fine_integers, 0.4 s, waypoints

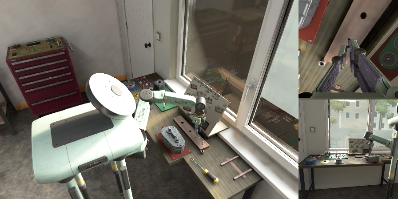R 731 86 101, 0 0 -100, 86 51 0, 6. Base. Camera -6 -764 1209, 32 73 -60, 90 -43 -4
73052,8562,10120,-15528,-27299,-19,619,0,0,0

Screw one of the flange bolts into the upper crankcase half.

71084,10477,16246,-15934,-27094,-37,0,0,14,0
